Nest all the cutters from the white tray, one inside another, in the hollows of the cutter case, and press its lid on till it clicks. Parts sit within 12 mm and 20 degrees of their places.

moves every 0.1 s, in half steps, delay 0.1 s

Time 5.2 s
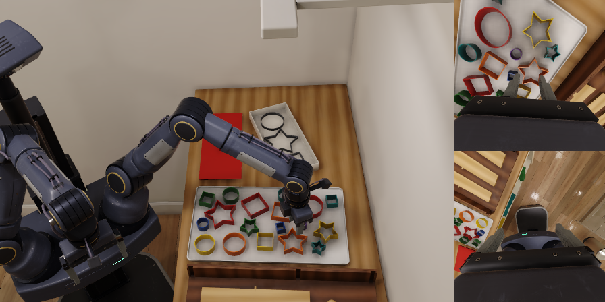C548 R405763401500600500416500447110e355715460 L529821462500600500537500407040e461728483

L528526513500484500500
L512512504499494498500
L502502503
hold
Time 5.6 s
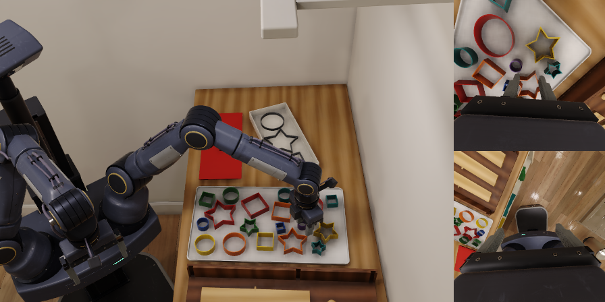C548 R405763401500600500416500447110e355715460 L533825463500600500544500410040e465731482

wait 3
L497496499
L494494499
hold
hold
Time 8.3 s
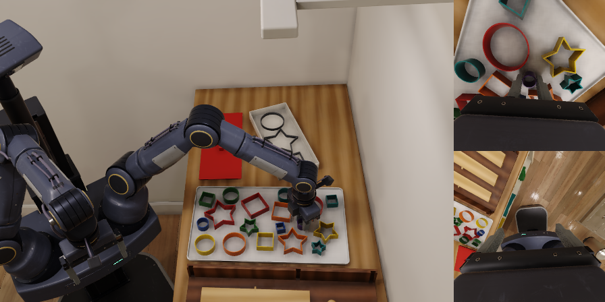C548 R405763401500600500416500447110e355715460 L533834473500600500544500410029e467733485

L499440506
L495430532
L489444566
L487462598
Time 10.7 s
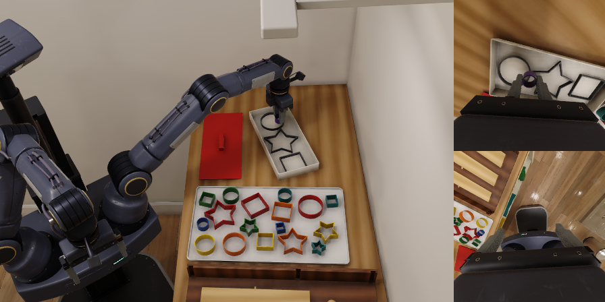C548 R405763401500600500416500447110e355715460 L522824580500600500543500410029e467744528

L497498499
hold
hold
hold
L499500498
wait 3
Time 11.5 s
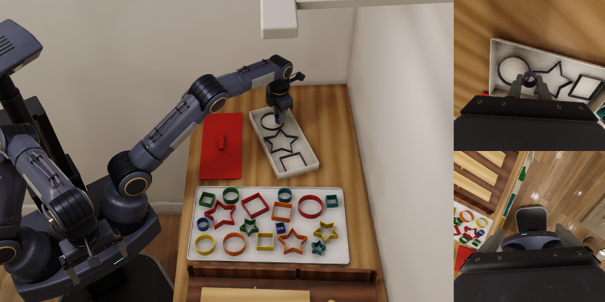C548 R405763401500600500416500447110e355715460 L522825580500600500543500410029e467744528

L494486506
L488476515500502500500
L475478531500506500500
L466494542500508500500
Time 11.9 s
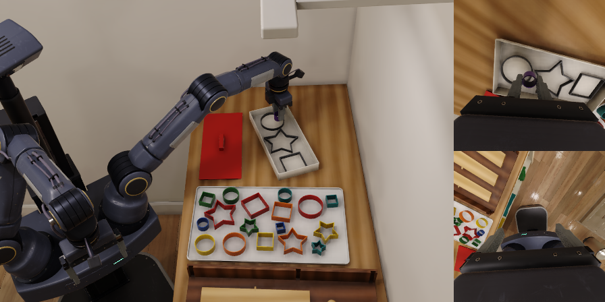C548 R405763401500600500416500447110e355715460 L521822582500600500542500409029e467743528

L470510537500506500500
L483520521
L493514507500502500500
hold
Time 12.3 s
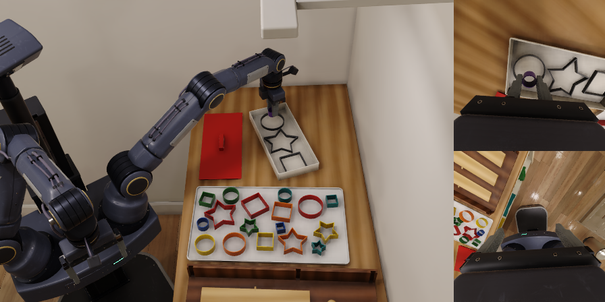C548 R405763402500600500416500447110e355715460 L516824588500600500539500408029e465745532

hold
hold
L499508498
L499516498
L497522499
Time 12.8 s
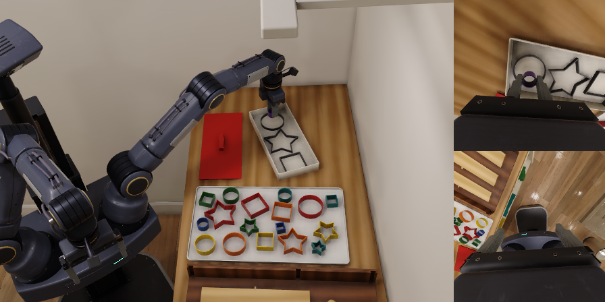C548 R405763401500600500416500447110e355715460 L516825588500600500538500408029e465745532

L497520499
L497518499
L500516500
L498520501
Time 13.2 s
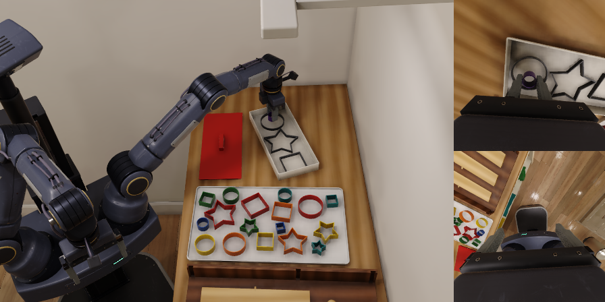C548 R405763401500600500416500447110e355715460 L517830588500600500538500408029e466747533

L497524499
L497516499
hold
hold
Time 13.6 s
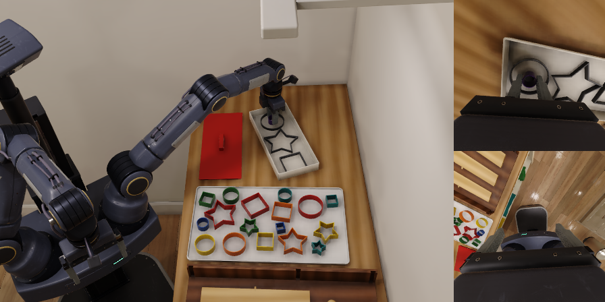C548 R405763401500600500416500447110e355715460 L517834588500600500538500408029e467748533

L497498499
L497498499500500500510
L497498499500500500508
hold
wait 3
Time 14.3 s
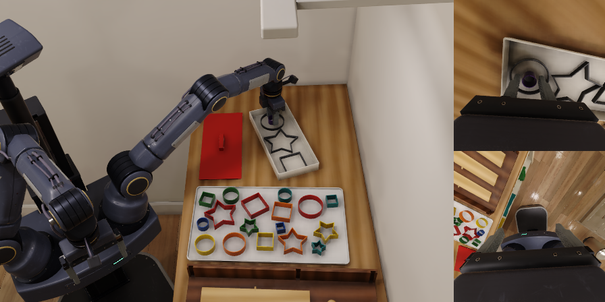C548 R405763401500600500416500447110e355715460 L516834588500600500538500408037e467748533

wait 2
L497478499
L496460493500500500511
L483446471
L468452442500498500500
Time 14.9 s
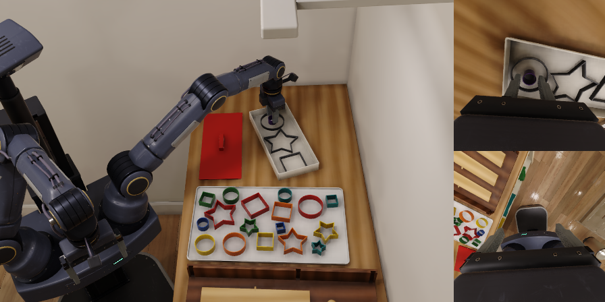C548 R405763402500600500416500447110e355715460 L516829587500600500538500408037e465744531

L454466418
L445486404500496500500
L444496400
L442498397500496500500
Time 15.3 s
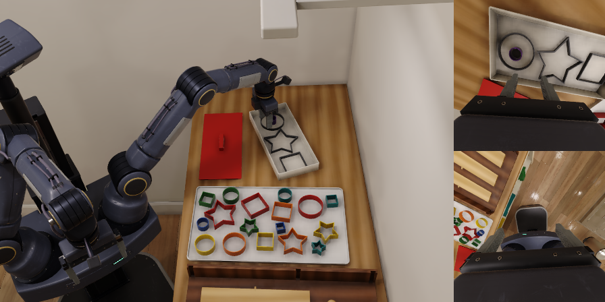C548 R405763401500600500415500447110e355715460 L508824573500600500540500408048e459731522

L443498398
L443498398498498501500
L443498398498498501500
L443498401498496501500
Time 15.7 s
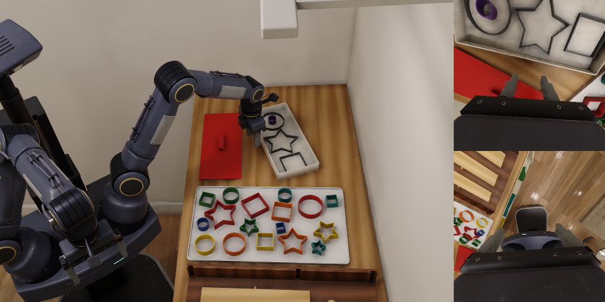C548 R405763401500600500416500447110e355715460 L495823549500600500542500409048e443716512

L443498398
L443498398500496500500
L444498400
L443498398498498501500
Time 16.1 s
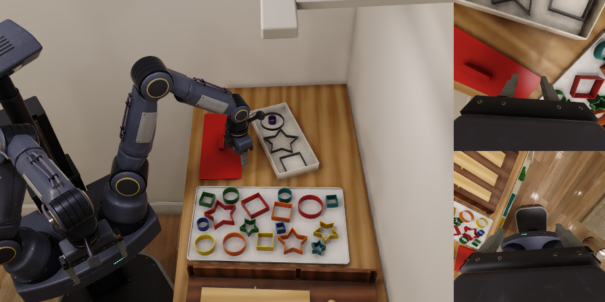C548 R405763401500600500416500447110e355715460 L485823531500600501544500410048e432711510

L444498400498498501500
L443498398498496501500
L443498398
L442500397498496501500
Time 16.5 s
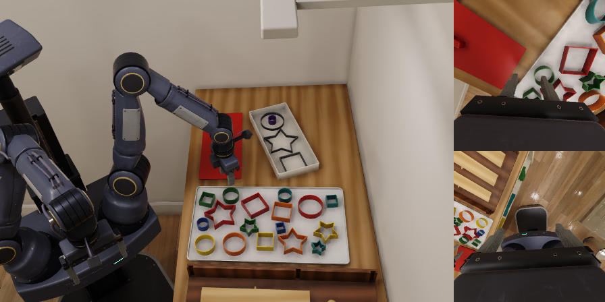C548 R405763401500600500416500447110e355715460 L472823508500600500546500411048e418707511

L443500398
L443500398500496500500
L445504404
L452510414498496501500
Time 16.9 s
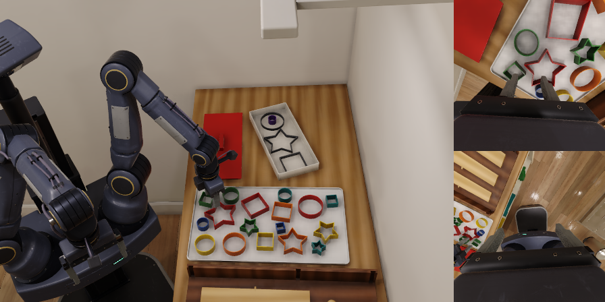C548 R405763401500600500416500447110e355715460 L462824490500600501547501412048e414707513

L467518440
L481524465
L490516485
hold
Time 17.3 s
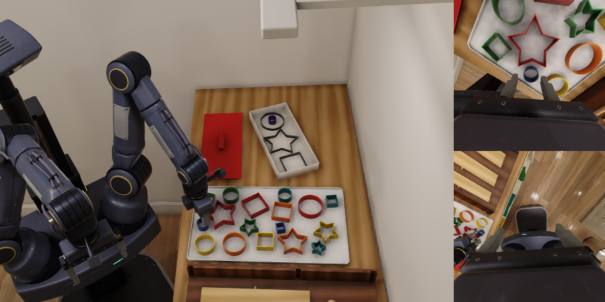C548 R405763401500600500416500446110e355715460 L455827477500600501549501413048e420708512

hold
L498500501
hold
hold
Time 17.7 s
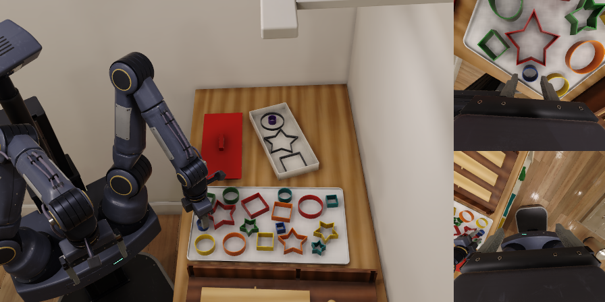C548 R405763401500600500416500447110e355715460 L455828477500600500549500413048e421708512

L500508500
L502516499499500498500
L502522499
L500520500
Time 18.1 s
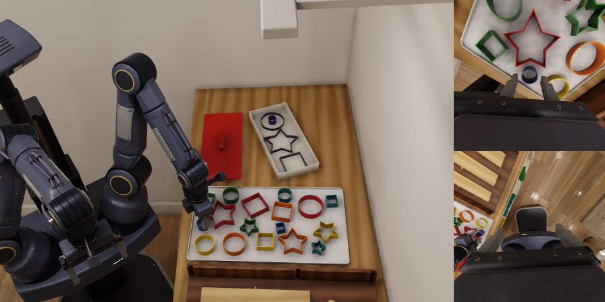C548 R405763401500600500416500447110e355715460 L455830477500600500549500413048e424709511

L497516499
L497512499
hold
hold
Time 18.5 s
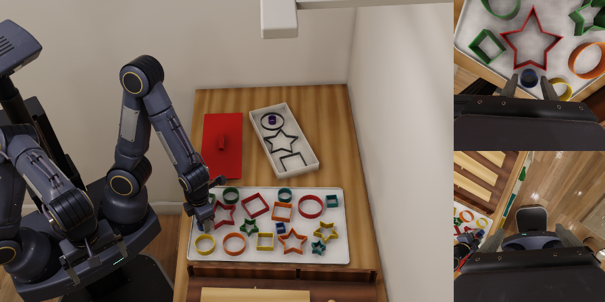C548 R405763401500600500416500447110e355715460 L456834476500600500549500413048e428710510

hold
L498498501500500500486
hold
hold
hold
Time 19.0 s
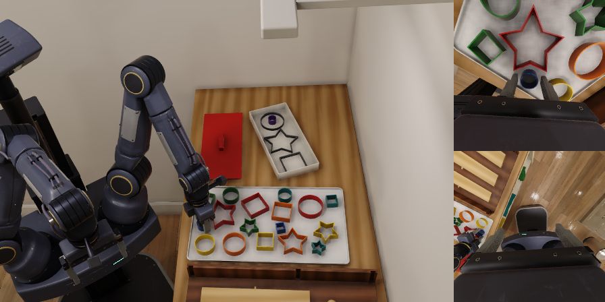C548 R405763401500600500416500447110e355715460 L456834477500600500549500413048e428710510

L497498499
L497498499500500500495
hold
L497498499500500500495
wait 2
L498470501
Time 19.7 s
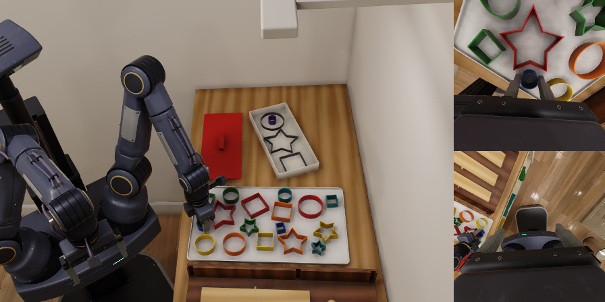C548 R405763401500600500416500447110e355715460 L456834476500600500549500413037e429710510

L502442506
L512432528
L525444555e430490507
L541466581
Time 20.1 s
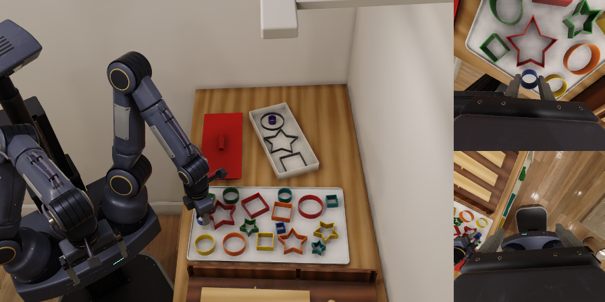C548 R405763401500600500416500447110e355715460 L457825478500600500549500413037e418708513

L547486594502500499500
L551498601
L553500604
L552500605
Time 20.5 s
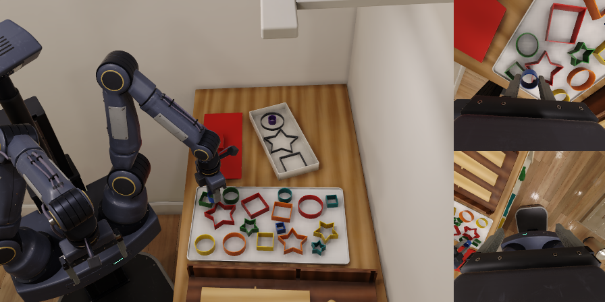C548 R405763401500600500416500447110e355715460 L466820496500600499549499413037e413707512

L550498602
L551498601
L553500604
L552500602
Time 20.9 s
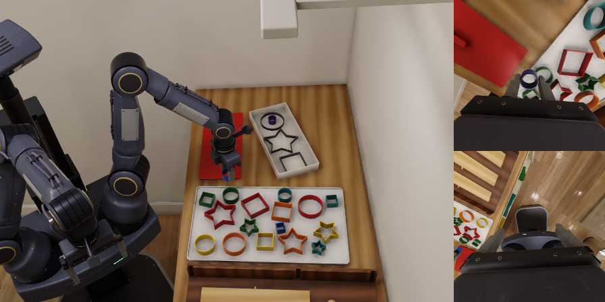C548 R405763401500600500416500447110e355715460 L478820517500600499549499413037e421708510

L551498603
L552498602502502499500
L552498602
L551500601
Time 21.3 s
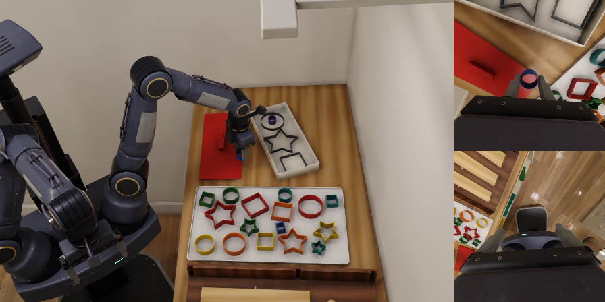C548 R405763401500600500416500447110e355715460 L491821541500600500548500412037e439714511

L550498602
L552498602
L551498601
L551500601
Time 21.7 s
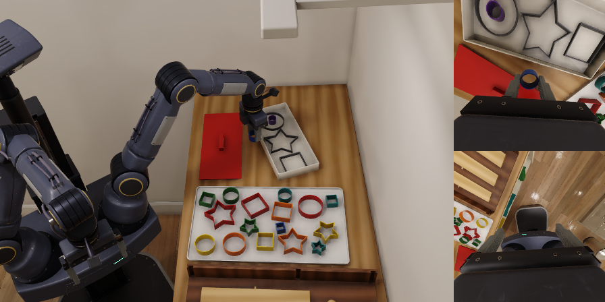C548 R405763401500600500416500447110e355715460 L500820559500600500548500412037e450721514

L550500599e551570557
L548502596
L544508586
L532516561
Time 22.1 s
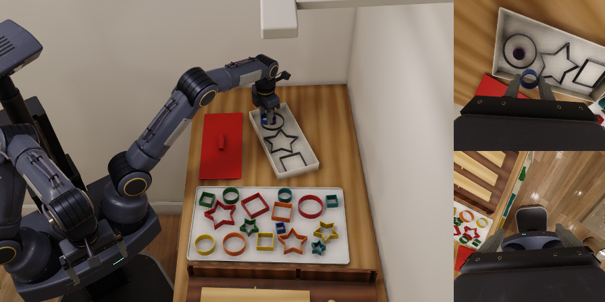C548 R405763401500600500416500447110e355715460 L511821579500600500548500412037e462735525

L518518534
L506510513
L499502503
hold
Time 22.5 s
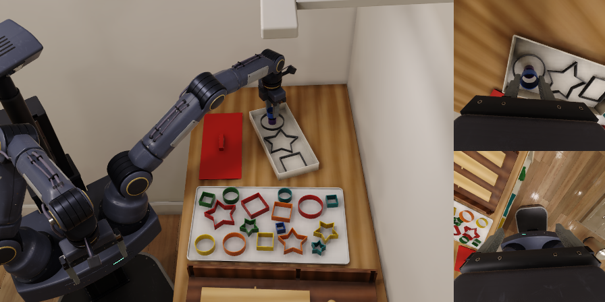C548 R405763401500600500416500447110e355715460 L516824588500600500548500412037e466745531

hold
L498508501
L498516501
L497522499
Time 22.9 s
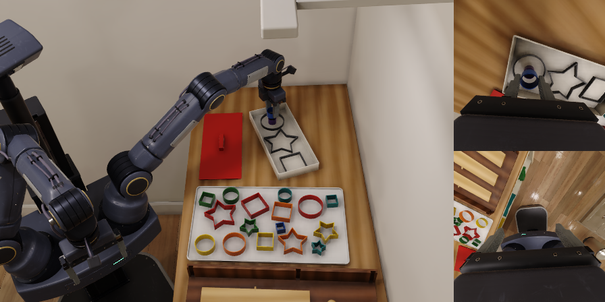C548 R405763401500600500416500447110e355715460 L516825588500600500548500412037e466745531

L499520498
L499518498
L499516498
L497520499
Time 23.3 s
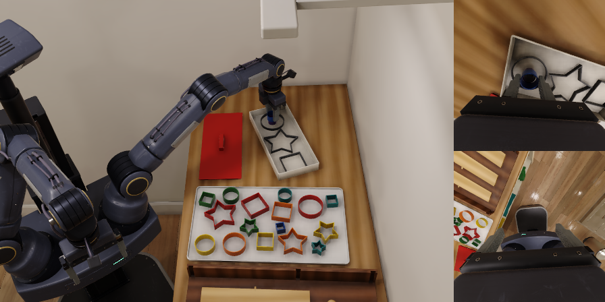C548 R405763401500600500416500447110e355715460 L516830588500600500548500412037e467747532

L497524499
L497516499
hold
hold
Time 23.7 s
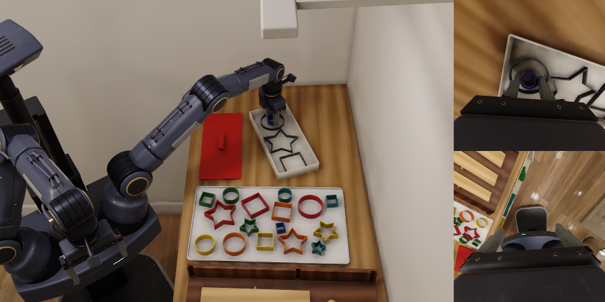C548 R405763402500600500416500447110e355715460 L516834588500600500548500412037e467748532

hold
L498498501500500500510
L498498501500500500508
hold
hold
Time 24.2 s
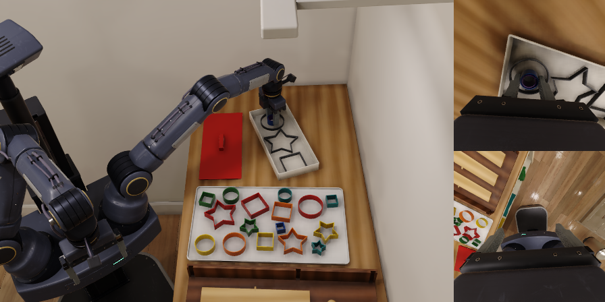C548 R405763401500600500416500447110e355715460 L516834588500600500548500412038e467748532

hold
hold
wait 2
L497480499
L498460494500500500511
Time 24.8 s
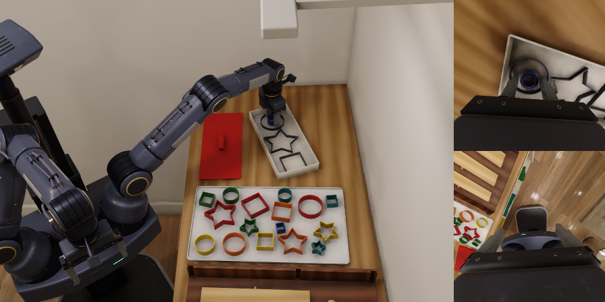C548 R405763401500600500416500447110e355715460 L516834588500600500548500412045e467748532

L500446468500498500500
L502450438500494500500
L503468411500490500500
L504486398500488500500
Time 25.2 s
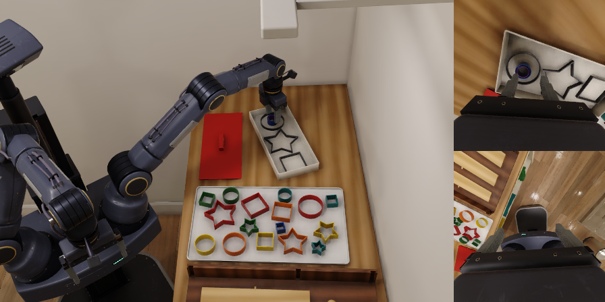C548 R405763402500600500416500447110e355715460 L517825582500600500549500413053e465741528

L506496392500488500500
L505498390500488500500
L504498388498488501500
L504498388498488501500
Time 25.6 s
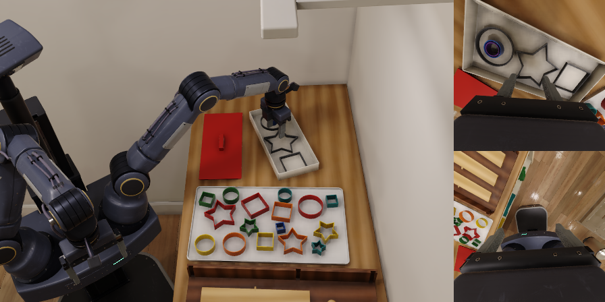C548 R405763401500600500416500447110e355715460 L518823560501600501557500418056e462731516

L504498388500488500500
L505498393500490500500
L505498390498490501500
L505498390498488501500
